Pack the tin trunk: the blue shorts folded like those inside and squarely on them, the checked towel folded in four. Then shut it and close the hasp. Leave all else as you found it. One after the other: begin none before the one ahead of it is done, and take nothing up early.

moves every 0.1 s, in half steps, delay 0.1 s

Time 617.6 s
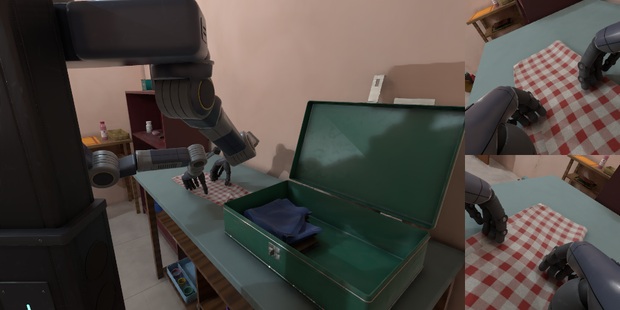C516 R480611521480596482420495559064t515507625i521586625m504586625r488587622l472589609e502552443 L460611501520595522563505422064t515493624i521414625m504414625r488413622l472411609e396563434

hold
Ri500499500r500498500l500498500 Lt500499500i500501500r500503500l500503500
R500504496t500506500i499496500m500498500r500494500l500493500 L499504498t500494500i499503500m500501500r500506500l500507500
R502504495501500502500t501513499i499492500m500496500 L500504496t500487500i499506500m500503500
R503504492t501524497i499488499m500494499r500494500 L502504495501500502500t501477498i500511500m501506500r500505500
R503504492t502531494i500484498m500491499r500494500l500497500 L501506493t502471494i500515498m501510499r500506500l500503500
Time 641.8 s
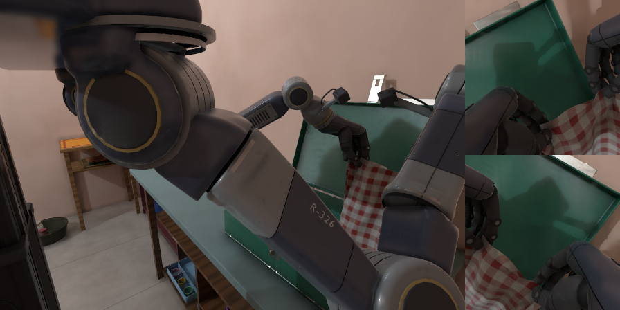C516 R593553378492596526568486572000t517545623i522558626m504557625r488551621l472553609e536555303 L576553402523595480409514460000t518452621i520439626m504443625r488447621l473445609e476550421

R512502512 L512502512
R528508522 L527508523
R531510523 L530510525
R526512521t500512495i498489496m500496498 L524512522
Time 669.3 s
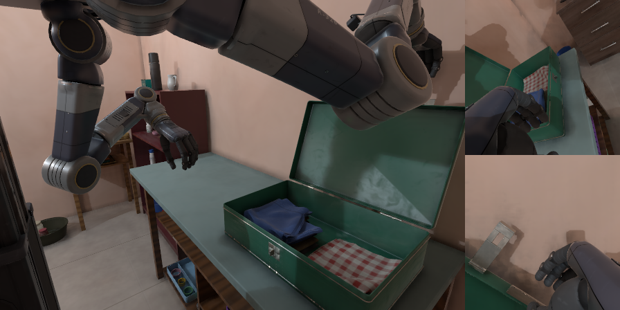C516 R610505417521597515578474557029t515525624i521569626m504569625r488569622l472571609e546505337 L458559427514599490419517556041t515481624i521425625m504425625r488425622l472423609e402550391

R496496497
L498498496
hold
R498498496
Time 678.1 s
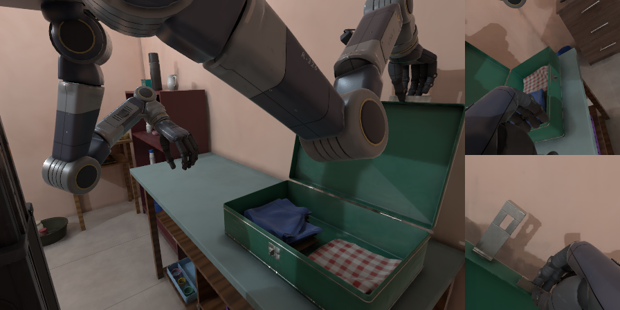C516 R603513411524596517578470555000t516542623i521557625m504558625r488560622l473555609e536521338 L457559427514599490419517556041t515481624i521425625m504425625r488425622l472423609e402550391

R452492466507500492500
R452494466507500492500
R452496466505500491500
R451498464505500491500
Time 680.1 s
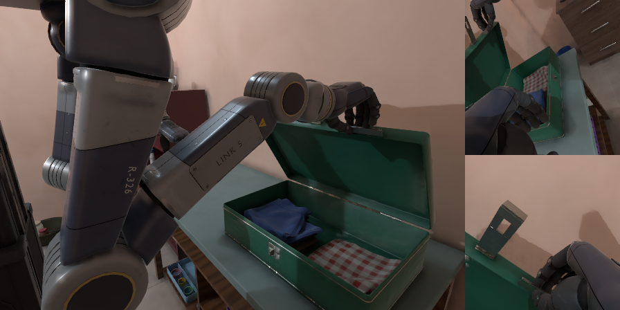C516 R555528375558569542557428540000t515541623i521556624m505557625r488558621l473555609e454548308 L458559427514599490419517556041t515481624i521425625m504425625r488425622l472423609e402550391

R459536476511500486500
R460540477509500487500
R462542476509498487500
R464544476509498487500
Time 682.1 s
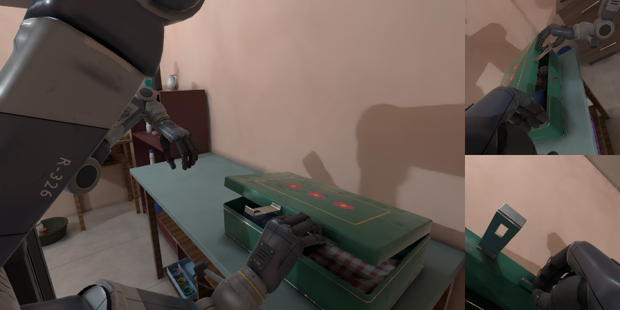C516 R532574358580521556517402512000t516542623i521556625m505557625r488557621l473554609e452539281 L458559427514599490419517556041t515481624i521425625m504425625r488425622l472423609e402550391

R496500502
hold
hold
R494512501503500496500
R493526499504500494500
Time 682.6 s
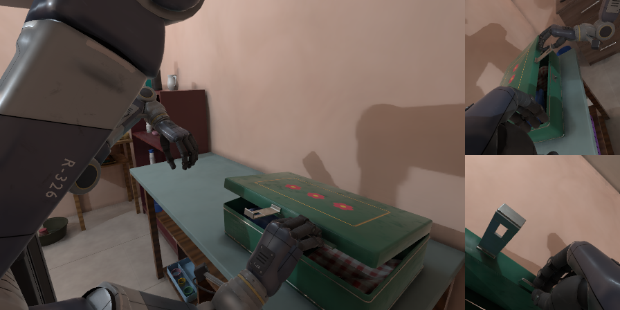C516 R532574358580520557516402511000t516542623i521556625m505557625r488557621l473554609e453540282 L458559427514599490419517556041t515481624i521425625m504425625r488425622l472423609e402550391

R494532501505500493500
R494532501505500493500
R494530501505500493500
R496528500505498493500
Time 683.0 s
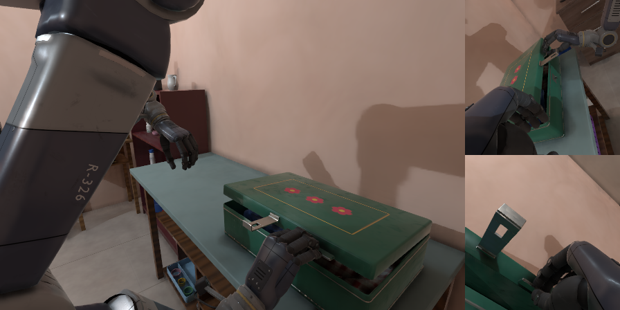C516 R531582358581512557510401507000t516541623i521556625m505557625r488557621l473554609e458544289 L458559427514599490419517556041t515481624i521425625m504425625r488425622l472423609e402550391

R496524502504498494500
R496520502503500496500
R496514502503500496500
R496510502
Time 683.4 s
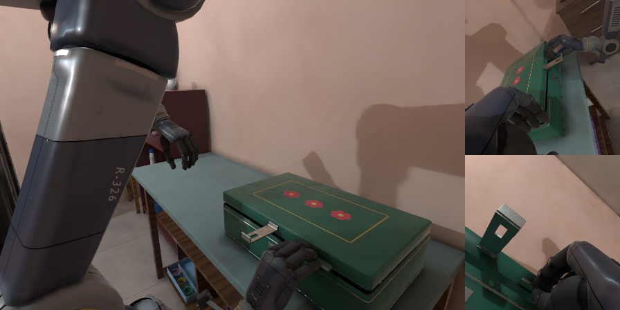C516 R531586358581507558506400504000t516542623i521556625m505557624r488557621l473554609e462547294 L458559427514599490419517556041t515481624i521425625m504425625r488425622l472423609e402550391

hold
hold
hold
Rt502508497i500497499m500498499
Rt500501500i500499500m500499500
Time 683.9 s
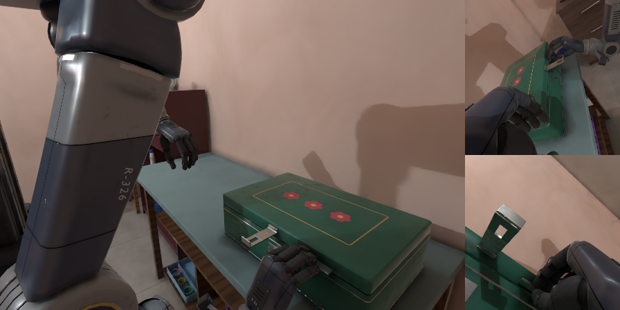C516 R531587357581507558506400504000t516541623i521556625m505557624r488557621l473554609e463547294 L458559427514599490419517556041t515481624i521425625m504425625r488425622l472423609e402550391

Rt500499500i500502500m500502500r500502500l500502500
Rt500499500m500503500l500503500
Rt501500499m500502500
hold
Rt501495499i500504500m500504500r500504500l500506500
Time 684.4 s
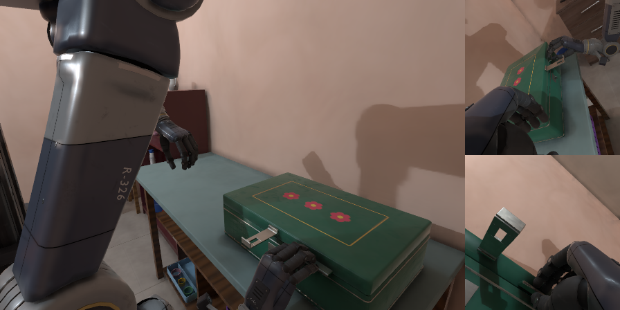C516 R530587358581507558506400504006t515537624i521558625m504559624r488559621l473557609e463547294 L457559427514599490419517556041t515481624i521425625m504425625r488425622l472423609e402550391

Rt500492500i500505500r500505500
R500500500m500504501l500507500
Rl500505500
R497500499t500496501i500504501m500504501r500504500l500506500
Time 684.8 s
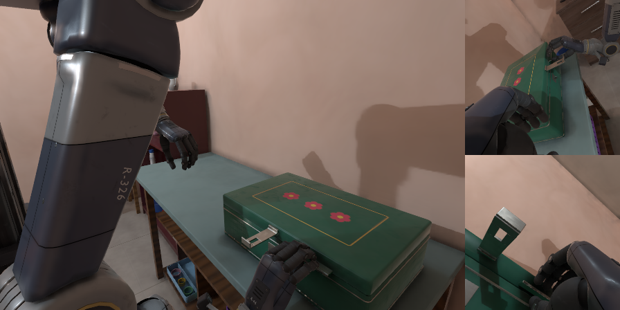C516 R530587358581507558506400504018t515530624i521563625m504563625r488564621l473565609e463547294 L457559427514599490419517556041t515481624i521425625m504425625r488425622l472423609e402550391

R496500495
R491498491i500503501
R483496488499500503500i500502500
R480494487496500506500t500499500m500501500l500501500
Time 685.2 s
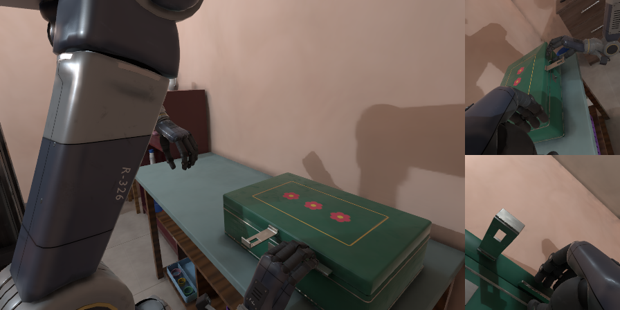C516 R529587357581507558506400504025t515527624i521566626m504567626r488567621l473569609e461546293 L457559427514599490419517556041t515481624i521425625m504425625r488425622l472423609e402550391

R480494486496500506500
R480494486495500504500t500499500r500501500
R480494486495500504500
R486494489
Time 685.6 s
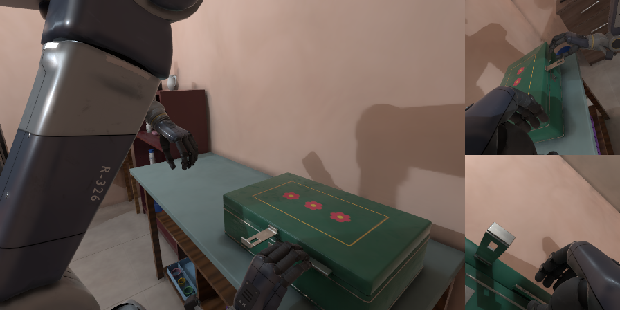C516 R525586354581513558511401507026t515526624i521567626m504567626r488568621l473570609e457543287 L457559427514599490419517556041t515481624i521425625m504425625r488425622l472423609e402550391

R493496495
hold
hold
hold
hold
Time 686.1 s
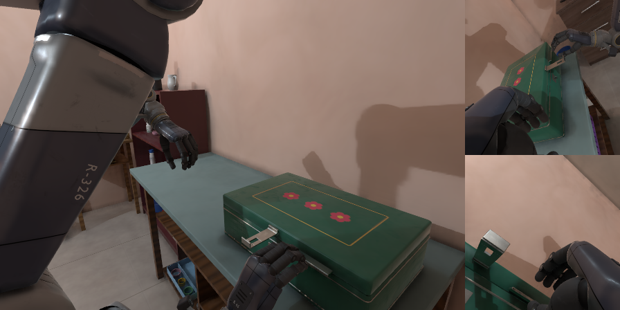C516 R523585353581514557512401508026t515526624i521567626m504567626r488568621l473570609e456542286 L457559427514599490419517556041t515481624i521425625m504425625r488425622l472423609e402550391

R500502500
hold
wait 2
Rt504501500i500505500m500501500
Rt528514497i501525500m499512503r499505502l500501500
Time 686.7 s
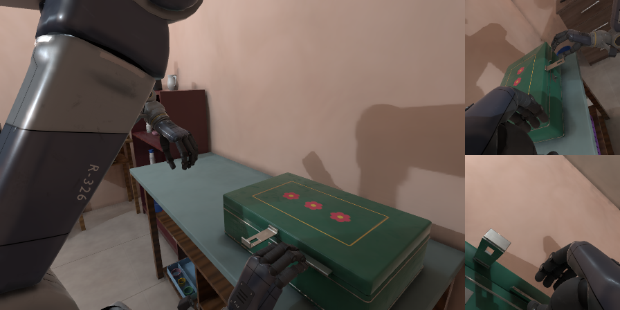C516 R523586353581514558511401508027t516526624i521569626m504568626r488568621l473570609e456543287 L457559427514599490419517556041t515481624i521425625m504425625r488425622l472423609e402550391

Rt547534485i503546493m499544502r498523503l496511499
Rt545551469i505561477m500562492r496553493l493524496
Rt518557458i504544477m501566474r496564478l490539485
Rt493546464i502523483r497544478l492536481
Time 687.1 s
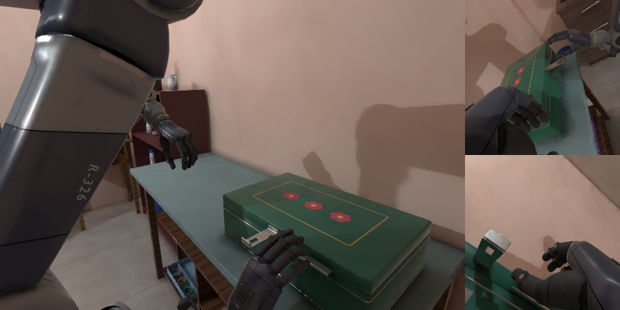C516 R523586353581514558511401508042t569568603i525627612m504623624r484610621l467589607e456543287 L457559427514599490419517556041t515481624i521425625m504425625r488425622l472423609e402550391

Ri501508492l496523485
Rt491508495i499500501m500503497r500504496
Rt497494506i494478518m499478515r501493506l500501500
Rt495479512i490445527m499431519r502454519l501481511
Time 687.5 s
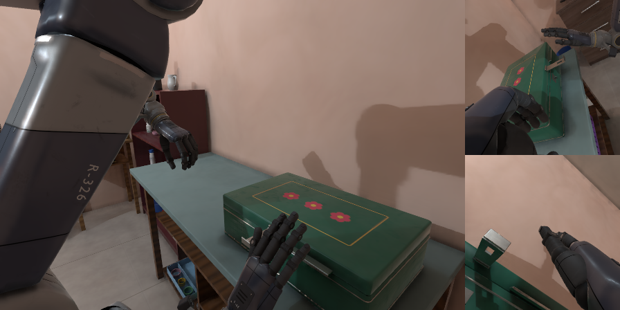C516 R523586353581514558511401508024t557601578i524634608m504645610r483639604l461619590e456543287 L457559427514599490419517556041t515481624i521425625m504425625r488425622l472423609e402550391

R500500500t486466511i493423519m501402486r505413499l510439509
Rt473458502i498435505m503424456r506416460l515425480
Rt472463493i501462496m502466457r505454447l512447461
Rt480476494i501487497m501493481r502489466l508484466
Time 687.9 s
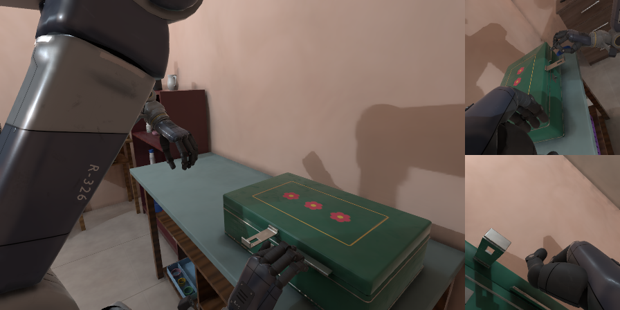C516 R523586353581514558512401508000t536562587i517556627m506546588r489544587l472544586e456543287 L457559427514599490419517556041t515481624i521425625m504425625r488425622l472423609e402550391

Rt490489497i500496499m500498493l503499484
Rt497497499m500500495l501500493
R499490498495498504500t498498499
R496476497491496513500
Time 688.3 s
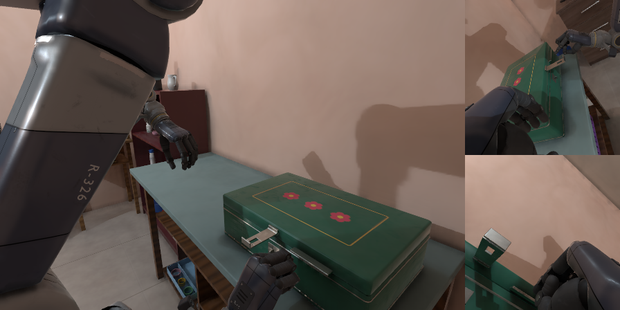C516 R524586353580515558512401508000t522545581i517549625m506543575r490540567l478539560e455542285 L457559427514599490419517556041t515481624i521425625m504425625r488425622l472423609e402550391

R493466499486494518500t499499499
R492464502485494519500
R493466504485494519500
R492470506485494519500
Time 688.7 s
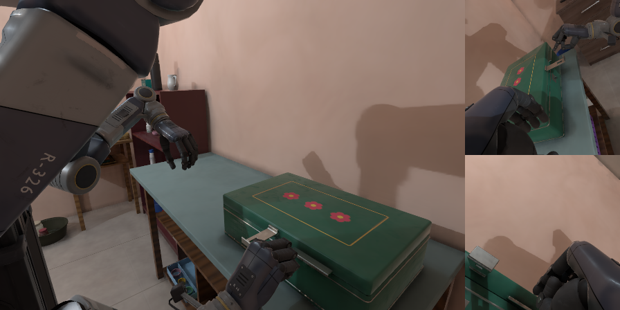C516 R522579353575531558524405519000t521544580i517548625m506543574r490540567l478538559e448532275 L457559427514599490419517556041t515481624i521425625m504425625r488425622l472423609e402550391

R492474506486494518500
R491478509486494518500e490464467
R492486511485494519500e493468472
R492492511485492519500
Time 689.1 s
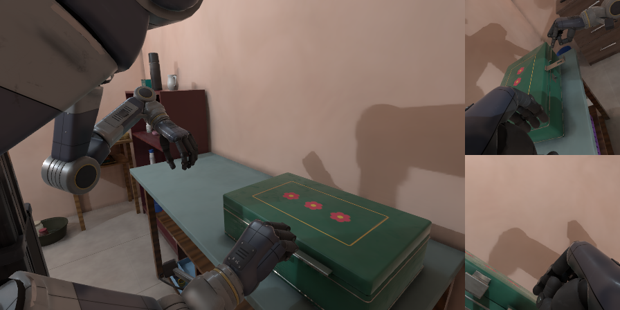C516 R520575355567548557536412532000t521544580i517548625m506543574r490540567l478538559e445524268 L457559427514599490419517556041t515481624i521425625m504425625r488425622l472423609e402550391

R491494513484494517500
R489496519484494517500
R487496524484494517500
R486498527484494517500
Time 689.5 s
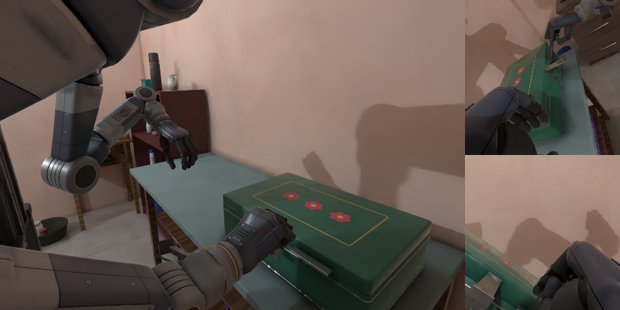C516 R518574359556563553546423544000t521544580i517548625m506543574r490540567l478538559e442520266 L457559427514599490419517556041t515481624i521425625m504425625r488425622l472423609e402550391

R486500531484494517500
R484502535484494517500
R483504537482494518500
R482506540482494518500
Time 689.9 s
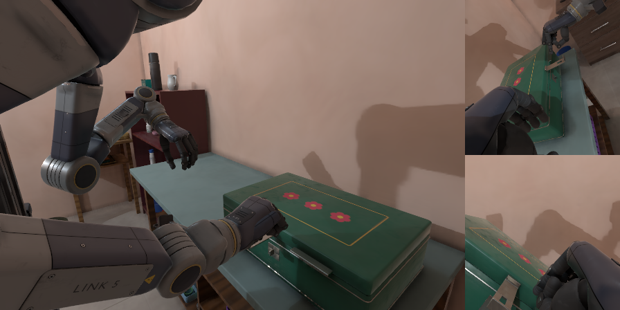C516 R514576367543578545554438557000t521544580i517548625m506543574r490540567l478538559e437521271 L457559427514599491419517556041t515481624i521425625m504425625r488425622l472423609e402550391

R486510531488494512500
R494518514
R498524501499500503500
R499522498
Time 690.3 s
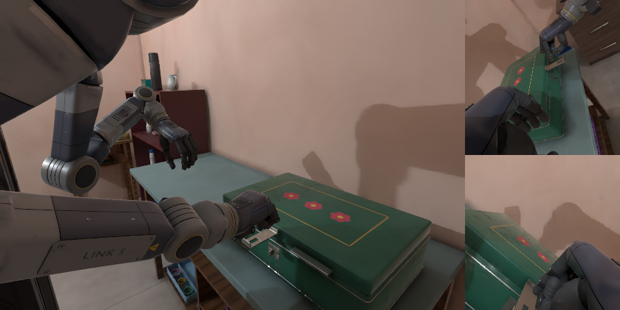C516 R511579371538583541556444562000t521544580i517548625m506543574r490540567l478538559e435523276 L457559427514599490419517556041t515481624i521425625m504425625r488425622l472423609e402550391

R499514498
R500506500
hold
hold
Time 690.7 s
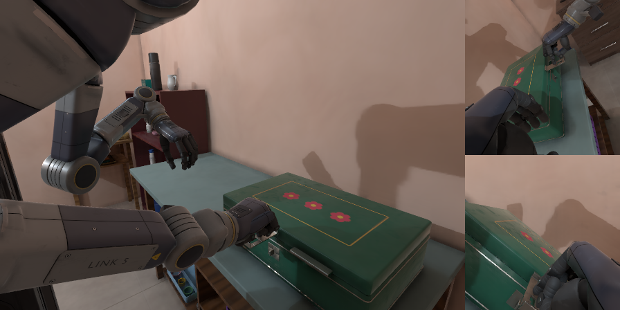C516 R511581371537583541556444561000t521544580i517548625m506543574r490540567l478538559e436524276 L457559427514599490419517556041t515481624i521425625m504425625r488425622l472423609e402550391

hold
R498508496505500496500
R496516497509500491500
R498518496513500489500
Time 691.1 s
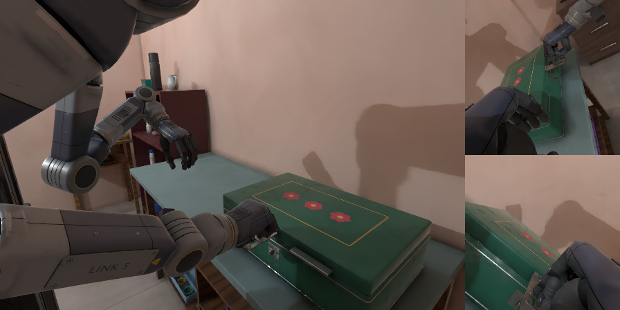C516 R511583371540580544554441559000t521544580i517548625m506543574r490540567l478538559e438525275 L457559427514599490419517556041t515481624i521425625m504425625r488425622l472423609e402550391

R499518498513500489500
R500520500512500488500
R502520499512500488500i500499500
R503518501513500489500
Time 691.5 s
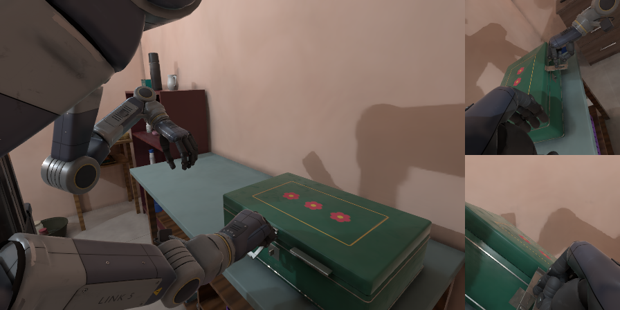C516 R512587371547572551548431553000t521544580i517548625m506543574r490540567l478538559e444528273 L457559427514599490419517556041t515481624i521425625m504425625r488425622l472423609e402550391

R504518503513500489500
R506518504513500489500
R506518504513500489500
R507516505510500488500
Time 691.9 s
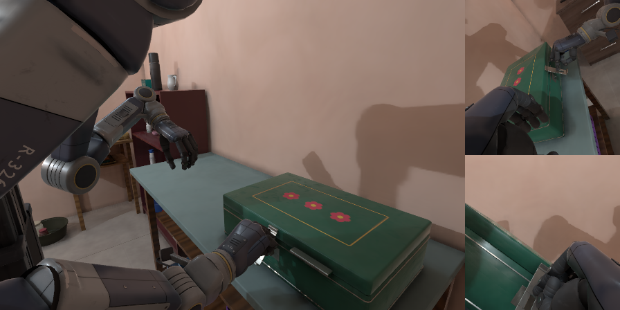C516 R513590372552562558542422546000t521544580i517547624m506543574r490540567l478538559e449533275 L457559427514599490419517556041t515481624i521425625m504425625r488425622l472423609e402550391

R507514505511500490500
R509512505511500490500
R509510505509500491500
R507508505509500491500
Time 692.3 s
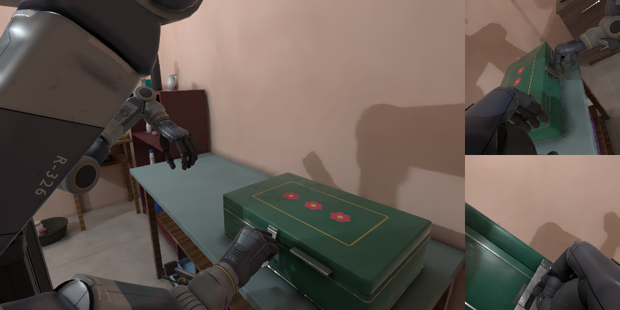C516 R515593373557554563536416540000t521544580i517547624m506543574r490540567l478538559e453537279 L457559427514599490419517556041t515481624i521425625m504425625r488425622l472423609e402550391

R507506505507500492500
hold
R503500501502500499500
hold
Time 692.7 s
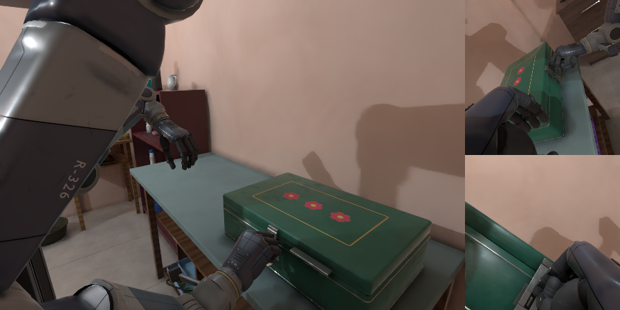C516 R516593374558549564533413536000t521544580i517547624m506543574r490540567l478538559e455539281 L457559427514599490419517556041t515481624i521425625m504425625r488425622l472423609e402550391

hold
R500502500504500498500
R503502501506500495500
R504502505507500492500
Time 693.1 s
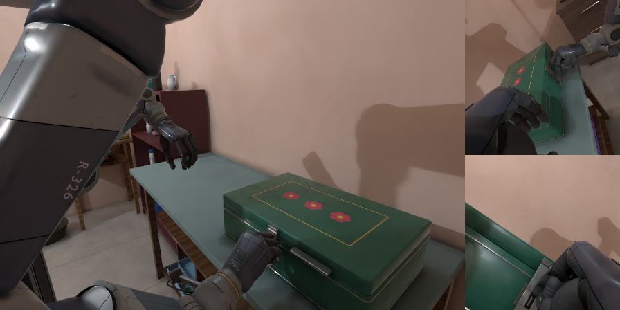C516 R516594374559547566532411534000t521544580i517547624m506543574r490540567l478538559e456540282 L457559427514599490419517556041t515481624i521425625m504425625r488425622l472423609e402550391

R504502505507500492500
R504502503505500496500
R504500503504500498500
R504500503
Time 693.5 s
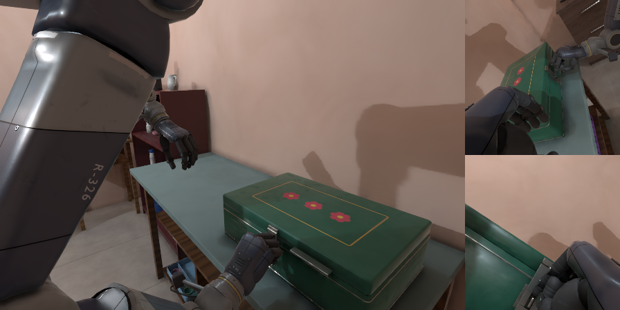C516 R517594375561541568528409530000t521544580i517546624m506543574r490540567l478538559e458542285 L457559427514599490419517556041t515481624i521425625m504425625r488425622l472423609e402550391

R503500501
R503500501
Ri500502501
hold
Ri499504501
hold
R504498503
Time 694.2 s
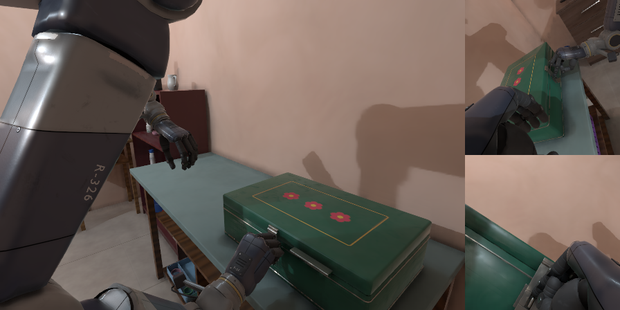C516 R518594375561541568528409530000t521544580i518545624m506543574r490540567l478538559e458542285 L457559427514599490419517556041t515481624i521425625m504425625r488425622l472423609e402550391

hold
R504498503
R506498504
Ri499506502
R504498503
Ri499507502
Ri499508503
Lt500504500i500496500m500496500r500496500l500496500
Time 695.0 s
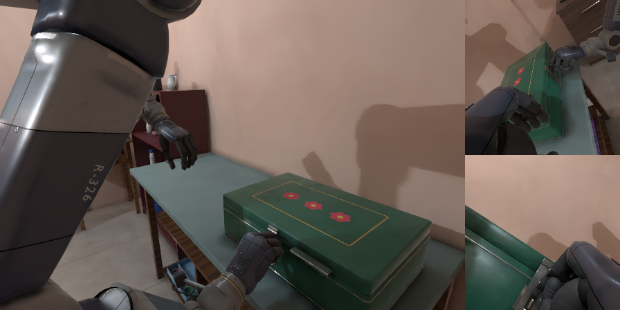C516 R518594375561542568528409530000t521543580i518544623m506543574r490540567l478538559e458542285 L457559427514599490419517556041t515481624i521425625m504425625r488425622l472423609e402550391

R497498499i498509503
R490496494i498510503 Lt500504500i500496500r500496500l500496500
R483492488i498510503 Lt500505500i500495500m500496500r500495500l500496500
R480488481i499506501 Li500497500
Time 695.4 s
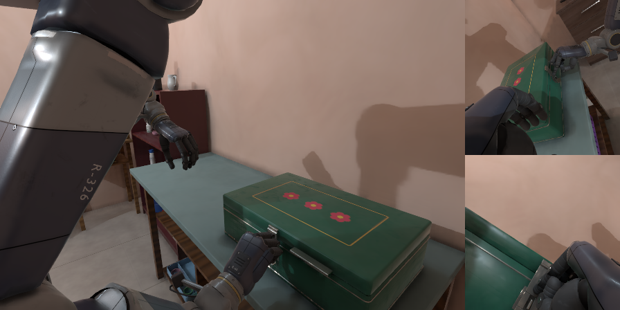C516 R515592374561542568528409530000t521544580i516554626m506543574r490540567l478538559e457541283 L457559427514599490419517556053t514487624i521419625m504420625r488419622l472416609e402550391

R487478473495498503500i500498499e488476461 Lt501506500i500494500m500494500r500494500l500495500
R498470468490494507500i501494498 Lt501503500i500497500m500497500r500497500l500497500
R503464465489492510500i500497500 Lt500506500i500494500m500493500r500494500l501496500
R505464464488494508500i500498500 Lt500503500i500497500m500497500r500497500l500497500
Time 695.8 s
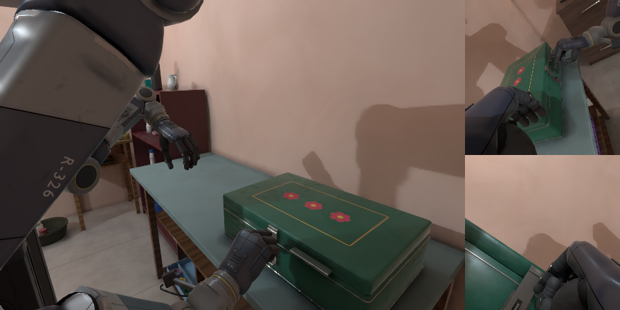C516 R515587368556548567531412537000t521544580i517550625m506543574r490540567l478538559e454534273 L457559427514599490419517556062t515492624i521414625m504414625r488414622l472412609e402550391

R505464464487494509500i500498500 Lt500507500i500493500m500493500r500493500l500495499
R504464467487494509500 Lt500504500i500497500m501497500r500497500
R504464467489494510500 Lt500508500i500493500m501493500r500493500l500493497
R503464465489494510500 Lt500504500i500497500m500497500r500497500l500496499
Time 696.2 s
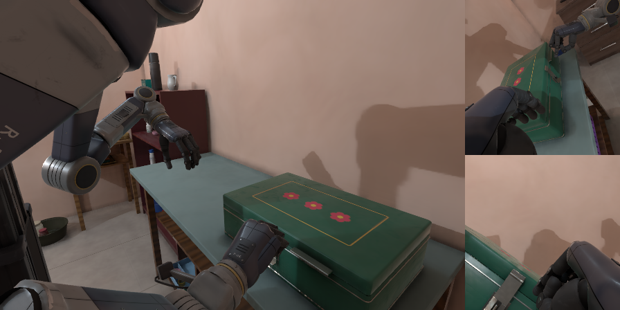C516 R516579359548560564536420548000t521544580i517547624m506543574r490540567l478538559e452524263 L457559427514599490419517556079t515500624i521406626m504407625r487406622l472405607e402550391

R503464465488494508500 Lt500507500i500493500m500493500r500493500l500494497
R506464466488494508500 Lt500504500i500496500m500496500r500496500l500498499
R506464466489494510500 Lt500507500i500493500m500492500r500493500l500494497
R504466467489494510500 Lt500504500i500497500m500496500r500496500
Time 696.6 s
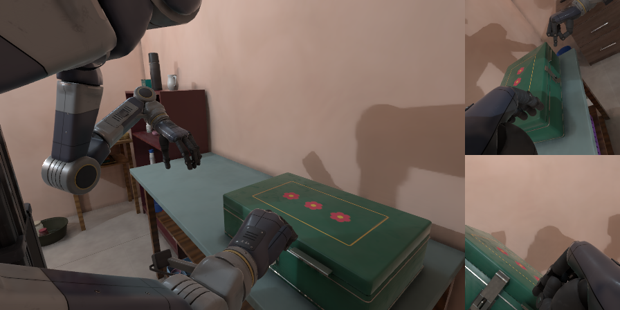C516 R516571351541569560539427557000t521544580i517547624m506543574r490540567l478538559e454512253 L457559427514599490419517556094t515508624i521398625m504399626r487399622l473401605e402550391

R505466469488494508500 Lt500506499i500495499m500493500r500493500l499493496
R504466471488494508500e476456492
R502480481492496506500e459478507 Li500495498
R500494491496500502500e478494506
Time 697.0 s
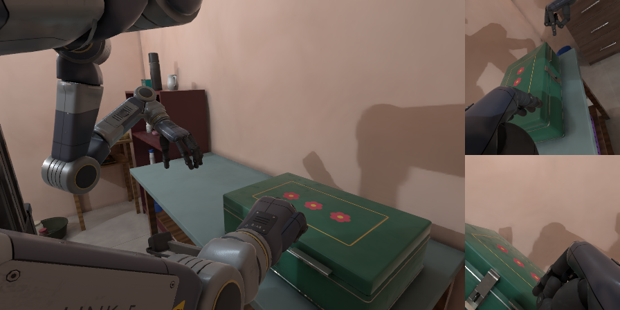C516 R517566346535575556540434563000t521544580i517547624m506543574r490540567l478538559e451503250 L457559427514599490419517556096t515512623i521397625m504394626r487393622l472399604e402550391

hold
hold
hold
hold
